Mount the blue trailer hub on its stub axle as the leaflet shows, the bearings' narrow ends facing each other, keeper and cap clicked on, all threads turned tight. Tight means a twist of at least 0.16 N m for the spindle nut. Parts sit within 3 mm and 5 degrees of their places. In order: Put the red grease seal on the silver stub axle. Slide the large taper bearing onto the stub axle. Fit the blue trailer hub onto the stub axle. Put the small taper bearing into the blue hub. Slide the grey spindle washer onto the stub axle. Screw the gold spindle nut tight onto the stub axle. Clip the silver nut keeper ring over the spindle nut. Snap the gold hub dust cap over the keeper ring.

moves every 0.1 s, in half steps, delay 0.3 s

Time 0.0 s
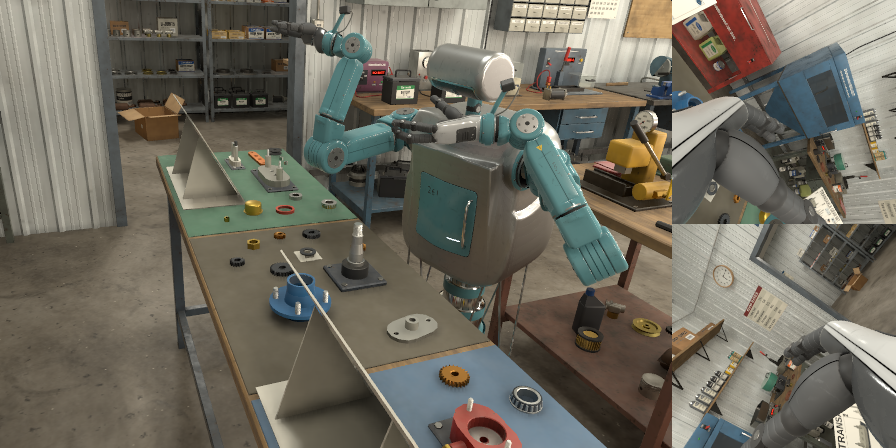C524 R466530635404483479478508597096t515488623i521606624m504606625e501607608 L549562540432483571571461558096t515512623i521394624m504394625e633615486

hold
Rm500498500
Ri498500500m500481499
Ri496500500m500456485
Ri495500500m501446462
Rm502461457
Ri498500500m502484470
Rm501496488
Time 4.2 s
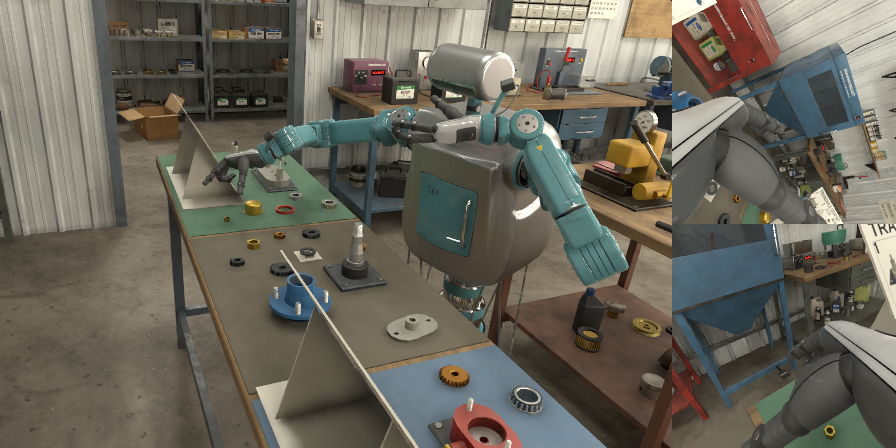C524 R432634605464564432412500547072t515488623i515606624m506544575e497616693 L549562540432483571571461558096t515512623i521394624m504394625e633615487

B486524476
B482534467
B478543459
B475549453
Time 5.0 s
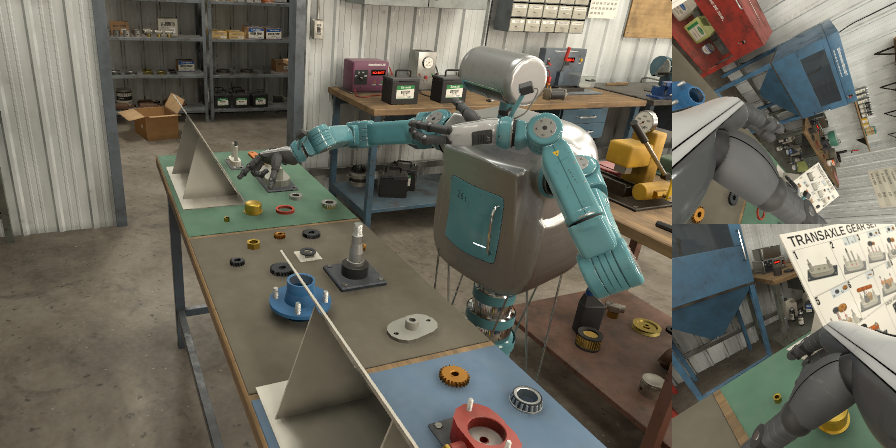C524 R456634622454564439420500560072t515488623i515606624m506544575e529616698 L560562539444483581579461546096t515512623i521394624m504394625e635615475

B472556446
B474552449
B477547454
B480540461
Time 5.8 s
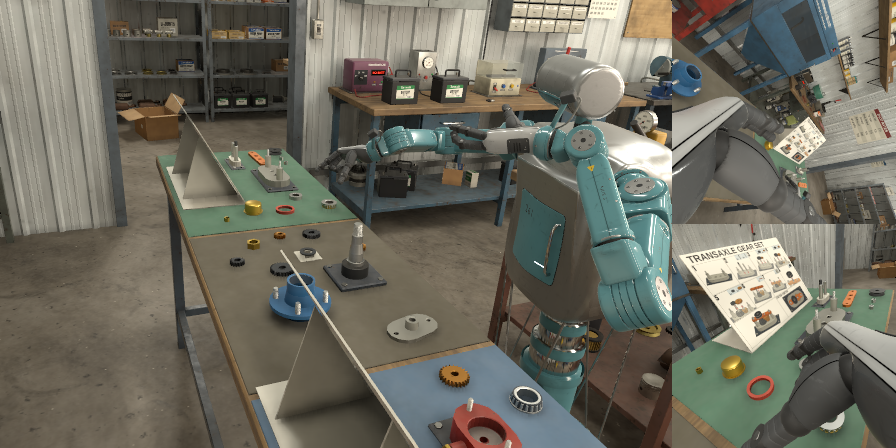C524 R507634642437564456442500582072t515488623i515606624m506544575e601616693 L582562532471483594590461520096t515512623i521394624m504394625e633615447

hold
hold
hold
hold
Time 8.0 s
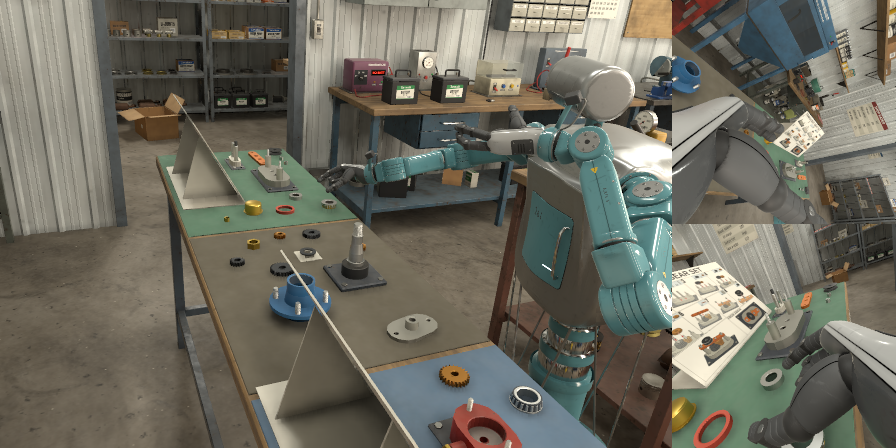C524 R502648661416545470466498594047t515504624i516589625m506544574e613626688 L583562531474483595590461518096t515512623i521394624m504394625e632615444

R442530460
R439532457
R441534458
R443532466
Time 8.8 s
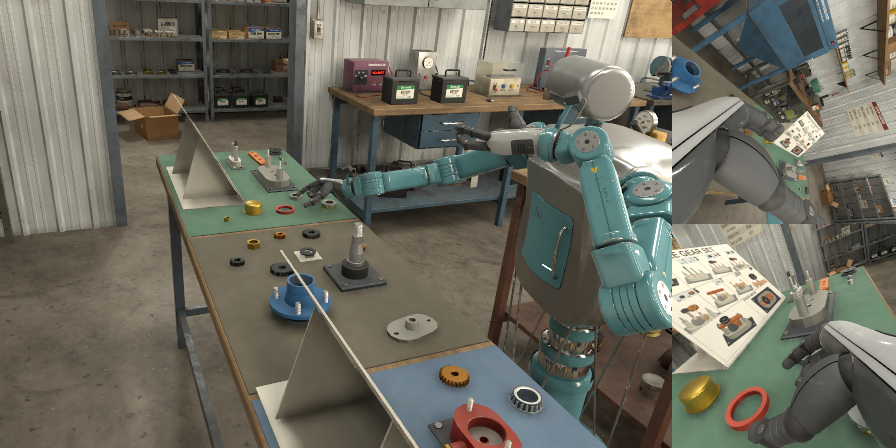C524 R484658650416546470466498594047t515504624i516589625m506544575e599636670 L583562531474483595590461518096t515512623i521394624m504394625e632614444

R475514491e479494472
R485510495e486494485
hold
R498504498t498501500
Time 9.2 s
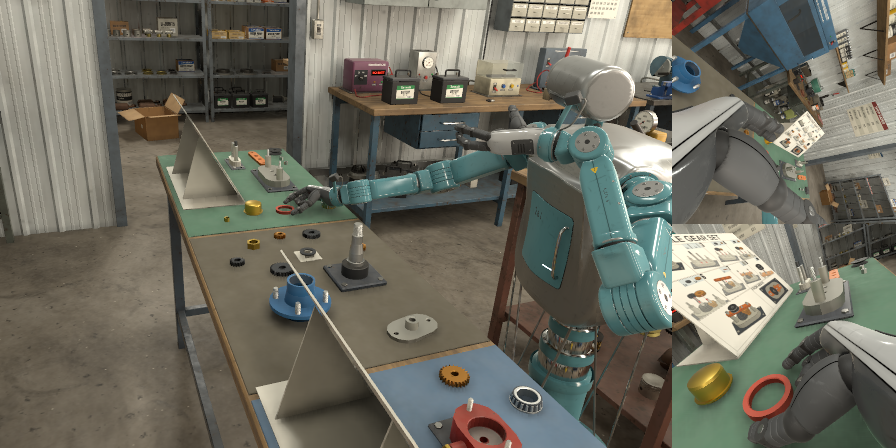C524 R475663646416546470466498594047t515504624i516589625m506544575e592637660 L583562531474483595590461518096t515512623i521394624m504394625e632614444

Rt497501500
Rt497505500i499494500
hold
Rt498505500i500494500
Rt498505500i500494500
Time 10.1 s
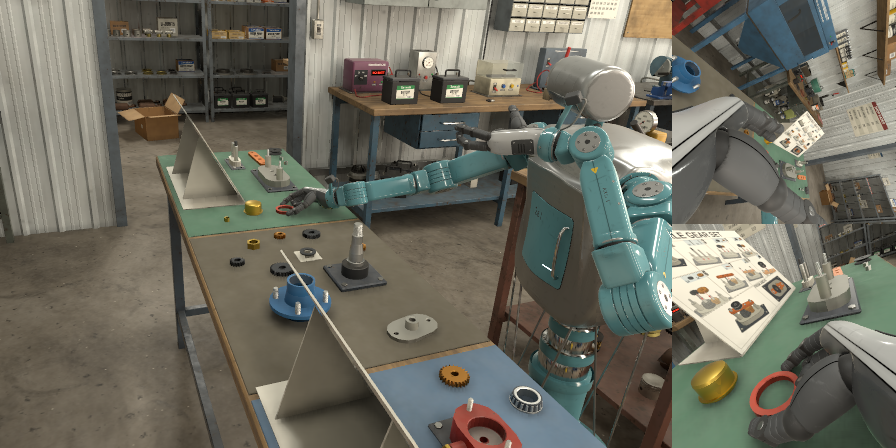C524 R473664645416545470466498594040t517508624i515582625m506544575e590636658 L583562531474483595590461517096t515512623i521394624m504394625e632615444

Rt498502500i500498500m500500499
Rt498507499i500494499m500500498
Rt498513499i500489499m500500497
Rt499514499i501488499m500500497
Rt499515499i501486498m500500497
Rm500500497
Ri501486498m500500497
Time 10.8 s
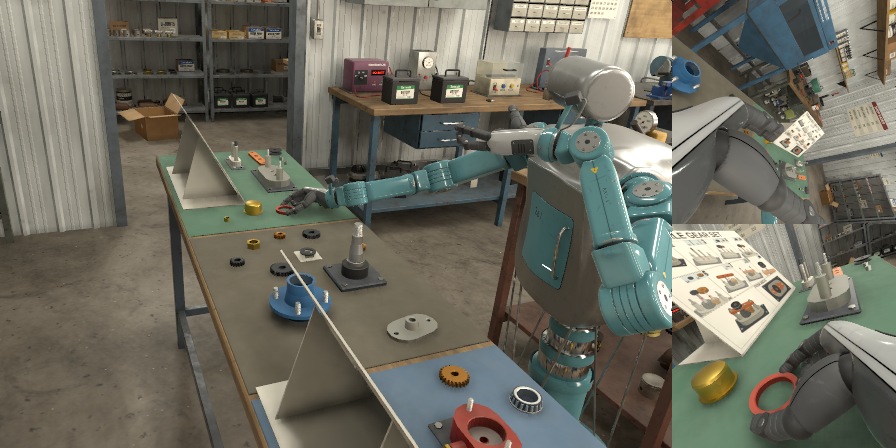C524 R473664645416545470466498594035t517511624i515578625m506544572e590636658 L583562531474483595590461517096t515512623i521394624m504394625e632615444

Rm500500497
hold
R500502502m500500497
R500494502
R500480500m500500497
R506458490500498500500
R513442476500492500500
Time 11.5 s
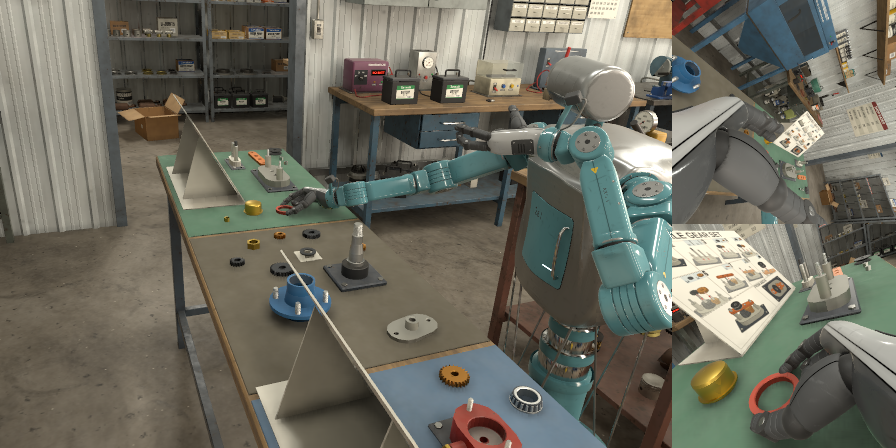C524 R473664645416545470466498594034t517511625i516578625m506544566e590636658 L583562531474483595590461517096t515512623i521394624m504394625e632615444

R528444453500484500500m500501499
R539456429500478500500e515492531
R547464418500474500500e514492527
R548466413500472500500e511494522
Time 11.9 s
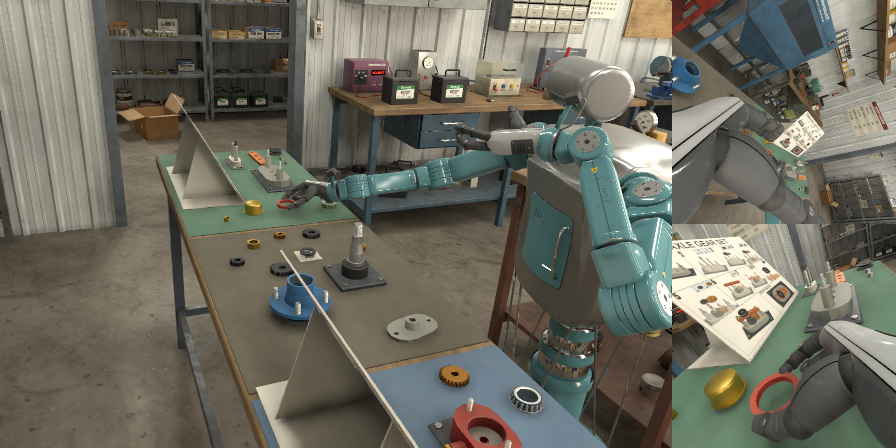C524 R475656643417546468464498593034t516511625i516578625m506544564e591634661 L583562531474483595590461517096t515512623i521394624m504394625e632615444

R547466411500472500500e508494517
R547468411500472500500e505494511
R547466411500472500500e502494508
R548466413500472500500t502515499e498494502
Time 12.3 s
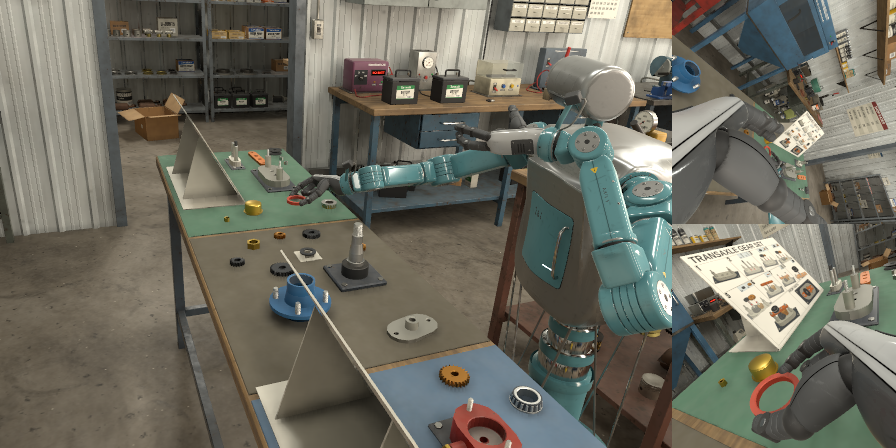C524 R484647627423545455449498586035t516511625i516578625m506545563e594633666 L583562531474483595590461517096t515512623i521394624m504394625e632615444

R548466413500472500500e494492499
R547466411500472500500
R547466411500472500500
R545466412500472500500
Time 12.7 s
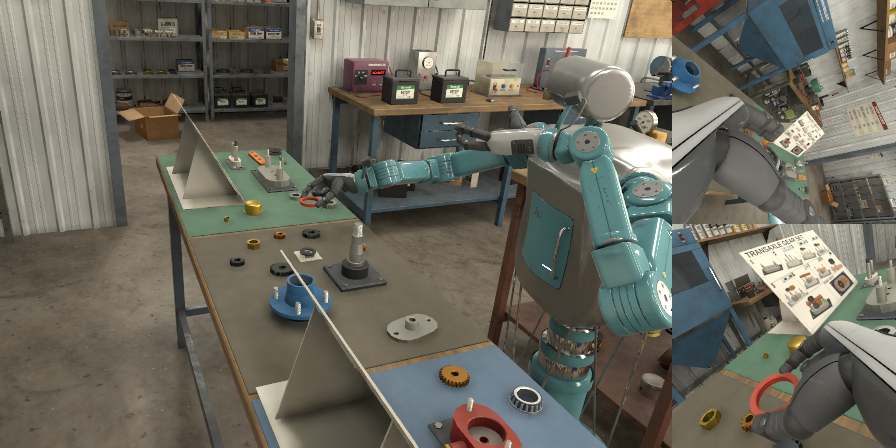C524 R494641608433546441433498574035t516511625i516578625m506545563e594632668 L583562531474483595590461517096t515512623i521394624m504394625e632615444

R545466412500472498500e482488484
R547466411500472498500e479484480
R548466413500472500500e478488476
R546466414500472500500e479490472
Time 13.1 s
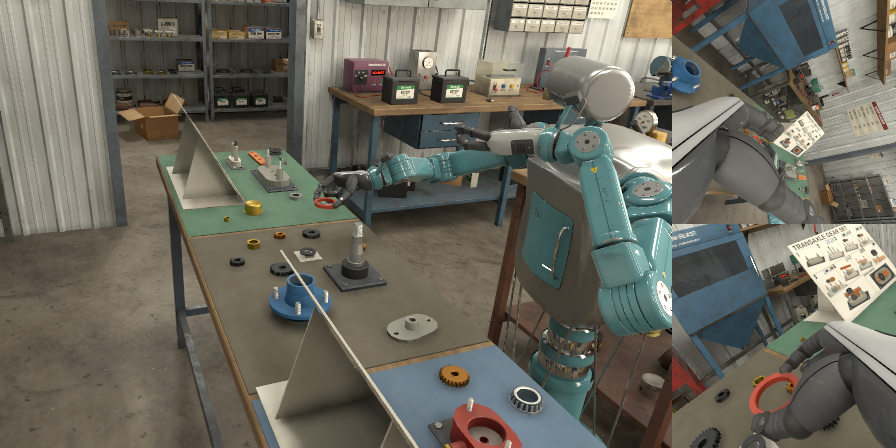C524 R505634589446546429420498560035t517511625i515578625m506545563e592631665 L583562531474483595590461517096t515512623i521394624m504394625e632615444

R537470428500476500500e482490473
R529478446500482500500e485492479
R516490470e491496488
hold
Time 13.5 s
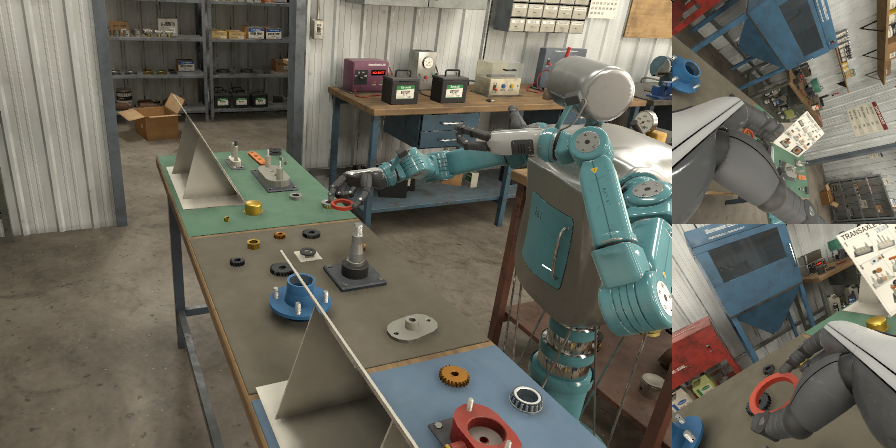C524 R515627570461546420410498543035t517511625i515578625m506545563e587629660 L583562531474483595590461517096t515512623i521394624m504394625e632615444

hold
hold
hold
R500500500
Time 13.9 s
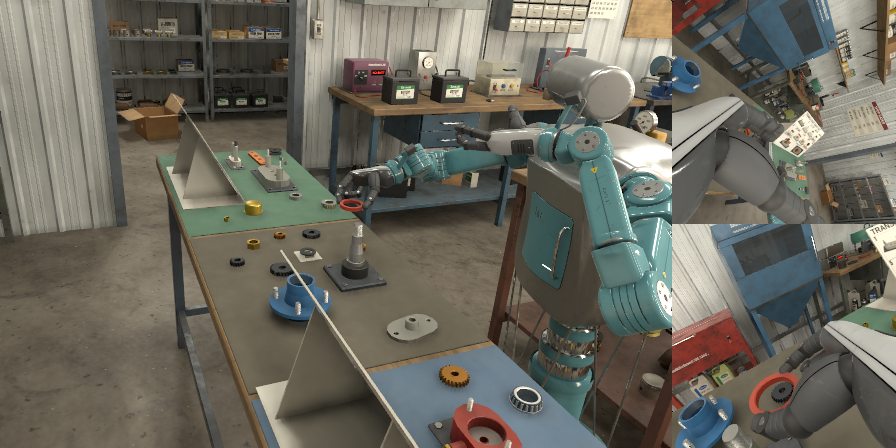C524 R519623563468546417406498535035t517511625i515578625m506545563e585627657 L583562531474483595590461517096t515512623i521394624m504394625e632614444

R501500496
R507500478
R511500457
R513498442
R515500439
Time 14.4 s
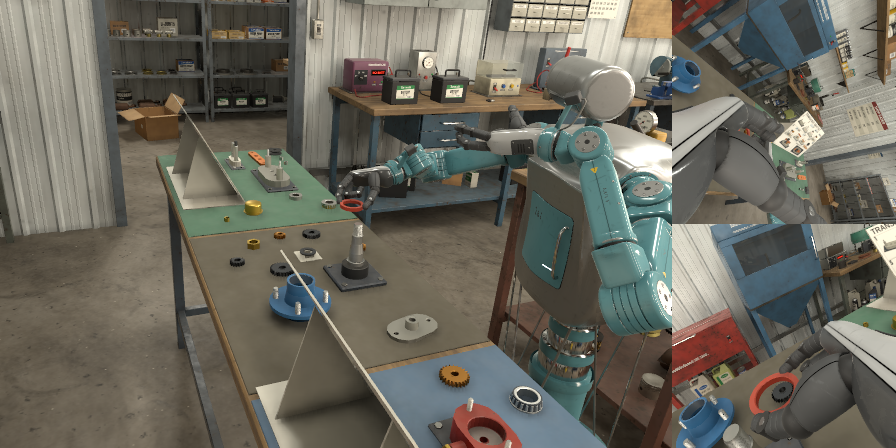C524 R519624562468546417406498535035t517511625i515578625m506545563e585627656 L583562531474483595590461517096t515512623i521394624m504394625e632615444

R513510450
R510524465e498512474
R504538481e504516491
R501546494e511520502
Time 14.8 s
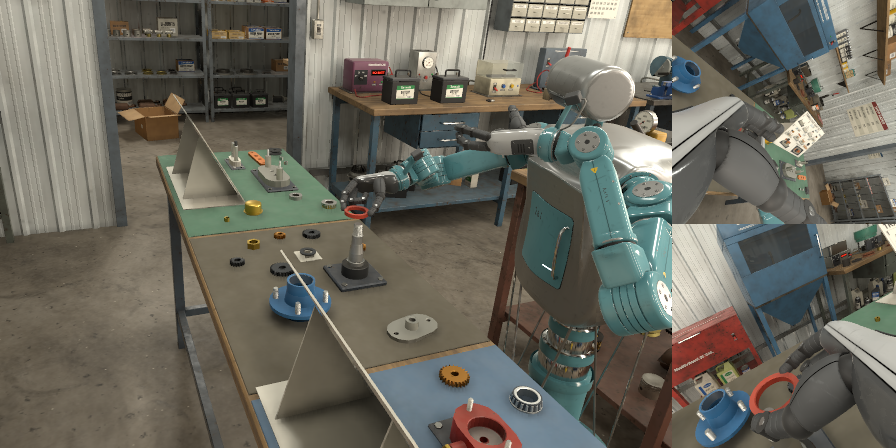C524 R522624550468546417406498535035t517511625i515578625m506545563e582629647 L583562531474483595590461518096t515512623i521394624m504394625e632614444

R500554500
R500558502498500500500
R500562500
R500562500
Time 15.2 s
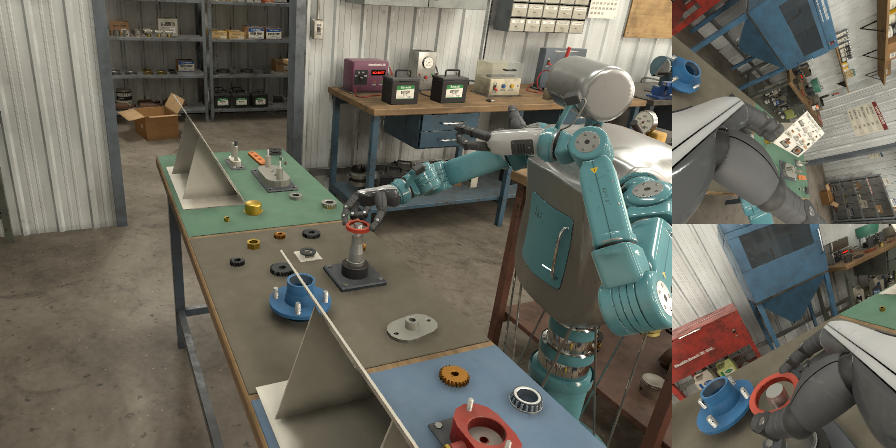C524 R523632547468546417406498535035t517511625i515578625m506545563e583633644 L583562531474483595590461517096t515512623i521394624m504394625e632615444

R500558500e515522503
R502552500
R500538502
R500524500
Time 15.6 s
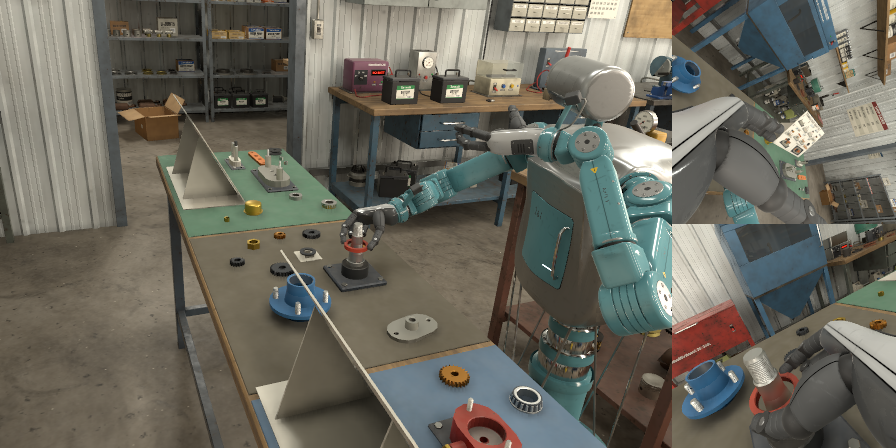C524 R523644547468545417406498535035t517511625i515578625m506545563e587639644 L583562531474483595590461517096t515512623i521394624m504394625e632615444

R500518500
R500518500
R500510500
hold
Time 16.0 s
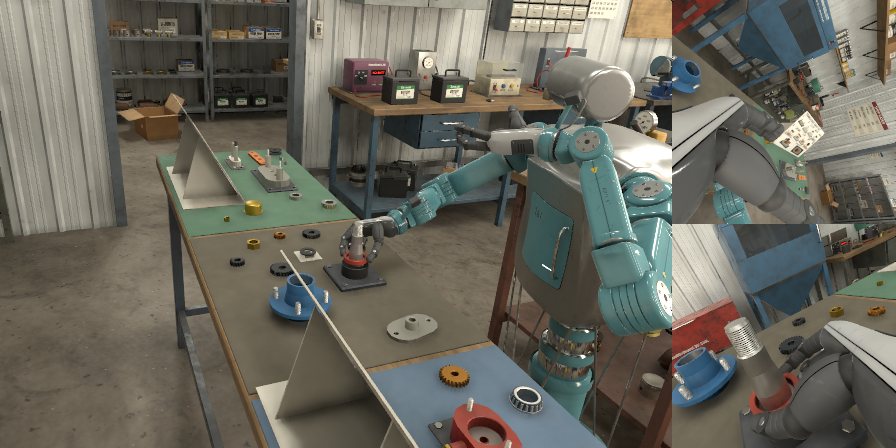C524 R523652547468545417406498535035t517511625i515578625m506545563e590643644 L583562531474483595590461518096t515512623i521394624m504394625e632615444

hold
Rt501507499i500493499
Rt500499500i500499500
Ri500501500
Rt500499500i501502500
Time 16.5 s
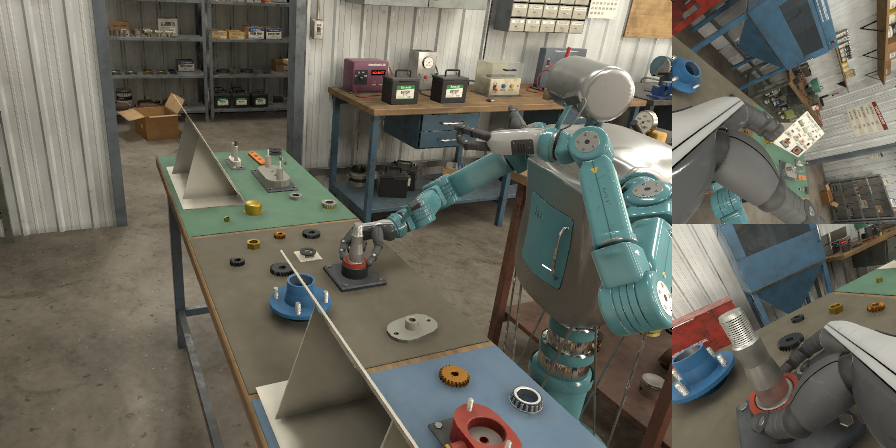C524 R523653547468545417406498535035t517511625i515578625m506545563e590644644 L583562531474483595590461517096t515512623i521394624m504394625e632615444

Rt500499500i500502500
Rt500498500i500503500
Rt499495500i500506500m500499504
Rt499497500m500500506
Rt499500500m500500506
Rt499501500m500500506
Rm500499505
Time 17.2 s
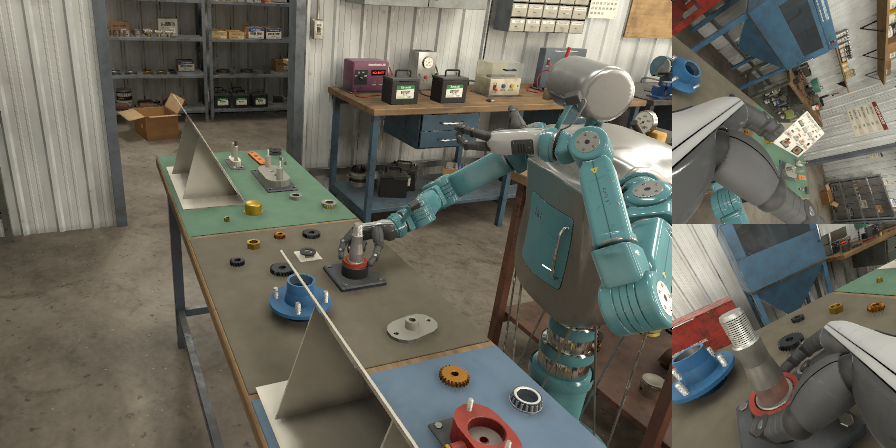C524 R523653547468545417406498535042t517507625i515583625m506545564e590644644 L583562531474483595590461517096t515512623i521394624m504394625e632615444

Rm500499504
hold
hold
Lm500501500
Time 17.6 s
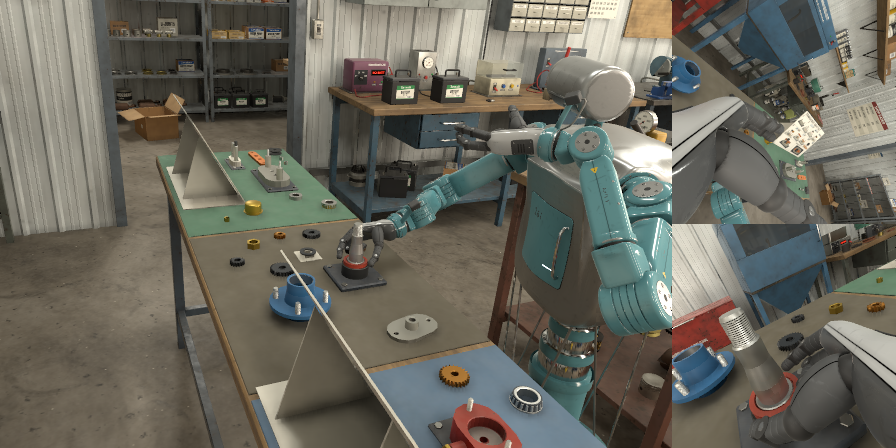C524 R523653547468545417406498535043t516506625i516586625m506544572e590644644 L583562531474483595590461517096t515512623i521394624m504394625e632615444

Li498500500m500515500
Li496500500m500547485
Li495500500m501554465
Lm502539454
Li498500500m502516466
hold
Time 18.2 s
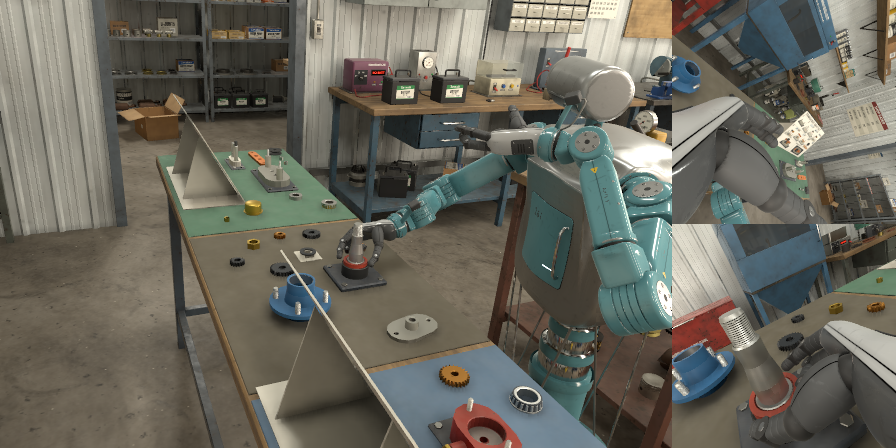C524 R523653547468545417406498535043t515506625i516586625m506543574e590644644 L583562531474483595590461517092t515512623i519395624m504417623e632615444

hold
Lm500501498
R504494509t500498500i500503500 L504510489498500500500t500495501i500505501m500500499
R511484528 L509526469495500503500t500489501i500511501
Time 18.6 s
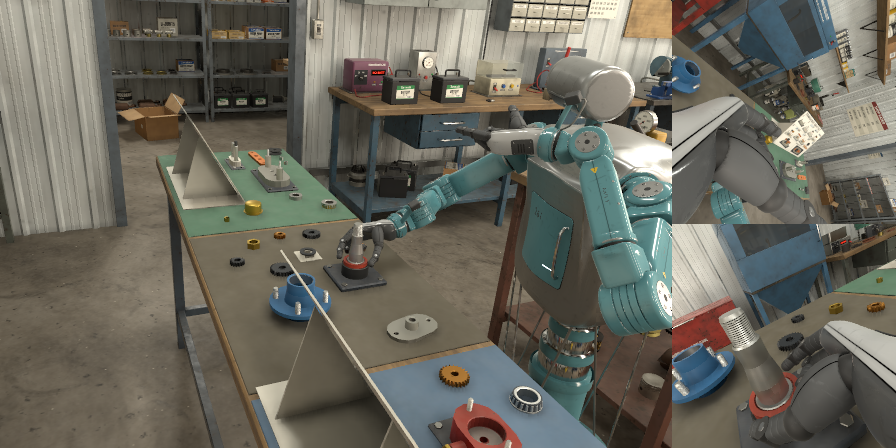C524 R523653547468545417406498535043t515506625i516586625m506543574e590644644 L583562531474483595590461517072t515512623i516395624m506456576e632615444

R517476545502498500500t500501500i500498500 L515542447493502504500t500488501i500512501
R519472557t500506500i500492500m500500499e508476562 L517552432489502505500t500490500i500505500e606546478
R519470563503496497500t500499500i500499500m500501500e508466570 L520558428487502505500t500488501i500512501m500500499e589574502
R516470572507492496500t500505500i500496500e510454578 L522564425487500505500t500497500i500505500m499500500e577592523
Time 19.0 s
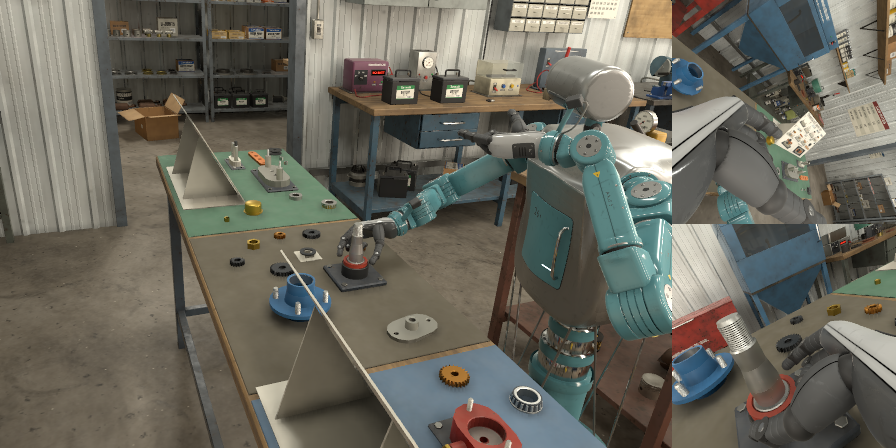C524 R524652550468545417406498535045t515505625i516588625m506543574e591643647 L584565528474484595591462518063t515507624i516401625m506456574e637616442

R512468581511488495500t500499500i500502500m500500501e513442585 L523568423487500505500t500492500i500508500m500500499e577590534
R510470588515484494500e518430588 L525570420487500505500t500501500i500498500m500500501e571584541
R508472590517482494500t500499500e523422585 L524568419485500506500
R506472589517480494500 L523568419485500506500
